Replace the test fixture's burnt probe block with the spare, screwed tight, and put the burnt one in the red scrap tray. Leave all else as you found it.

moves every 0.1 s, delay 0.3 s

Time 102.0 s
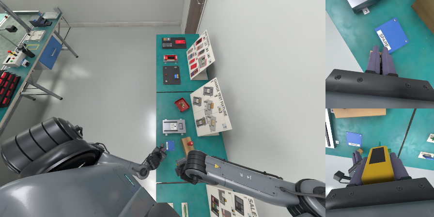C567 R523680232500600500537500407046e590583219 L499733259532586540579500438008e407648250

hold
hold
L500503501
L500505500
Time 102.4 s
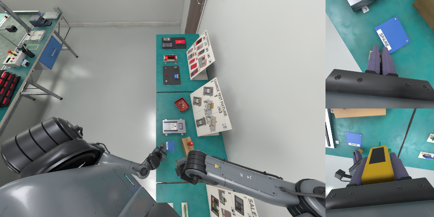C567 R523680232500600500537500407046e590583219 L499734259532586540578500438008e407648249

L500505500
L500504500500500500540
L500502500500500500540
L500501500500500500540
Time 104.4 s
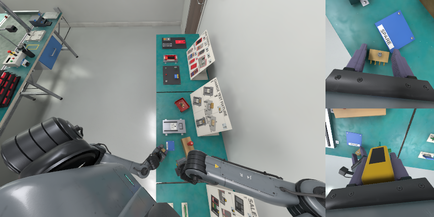C567 R523680232500600500537500407046e590583219 L498740259532586541579500438056e409649249

L500500500500500500490
L500500500500500500490
L500497500500500500490
L500485500
L501472502500502500500
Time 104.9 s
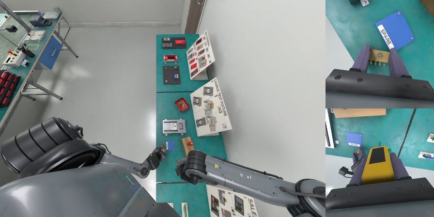C567 R523680232500600500537500407046e590583219 L498740259532586541579500438043e409649249

L508468512500507500500e490498523
L517470523500512500500e495498546
L522481532500516500500e498495555
L523494534500518500500e497493545
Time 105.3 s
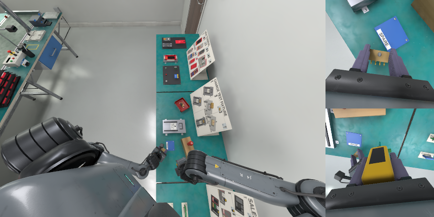C568 R523680231500600500537500407046e590583219 L499729261534586539576500434043e405648254

L523500533500519500500
L523500533500519499500
L523499535499519499500
L523500535499519500500
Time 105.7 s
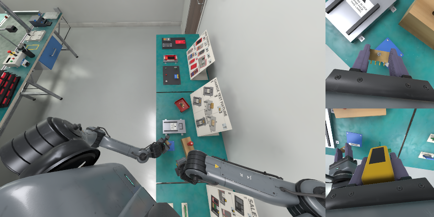C567 R523680232500600500537500407046e590583219 L509725275542586530556501417043e405646273

L523501534499518500500
L523501533499518500500e519497521
L521500533499518500500e522496521
L520500531499517500500e524495522
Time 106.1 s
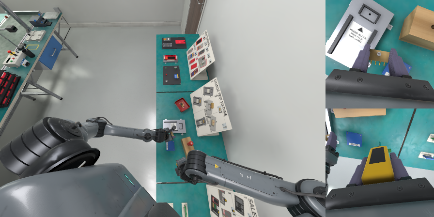C567 R523680232500600500537500407046e590583219 L520725290549585516531501405043e409643284

L516499524500514500500
L511499516500510500500
L505500508
hold
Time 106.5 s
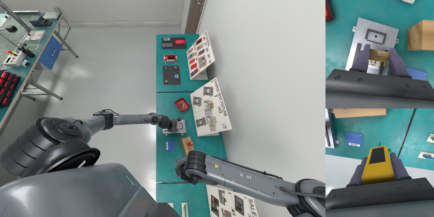C567 R523680232500600500537500407046e590583218 L528724303552585503506500400043e419642293

L500500500500500500500
hold
L500500501
hold
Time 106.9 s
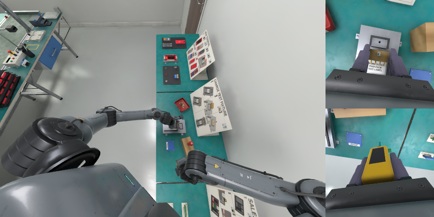C567 R523680232500600500537500407046e590583219 L530724305552585501502500400043e421641295

L502502500501500500500
L509506501503500501500
L516509501505500501500
L519509501506499501500
L514510501505499501500
